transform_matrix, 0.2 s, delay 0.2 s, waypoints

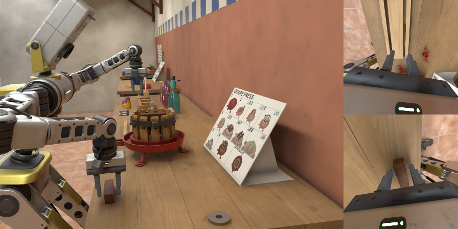R 260 -297 30, -1 11 -99, -100 -6 0, 46. L 379 421 232, 0 0 -100, 97 -24 0, 33. Base. Camera 344 -1137 445, 13 97 -22, 99 -14 -3
right matrix: 0.057 -0.998 -0.007 0.260 -0.993 -0.057 0.107 -0.297 -0.107 0.001 -0.994 0.030; gripper: 0.046
left matrix: 0.242 0.970 0.002 0.379 0.970 -0.242 0.000 0.421 0.001 0.002 -1.000 0.232; gripper: 0.033
base: 0.000 0.000 0.000

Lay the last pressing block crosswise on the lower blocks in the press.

right matrix: 0.060 -0.998 -0.012 0.260 -0.993 -0.061 0.105 -0.297 -0.105 0.005 -0.994 0.028; gripper: 0.017
left matrix: 0.242 0.970 -0.002 0.380 0.970 -0.242 0.000 0.421 0.000 -0.002 -1.000 0.233; gripper: 0.032
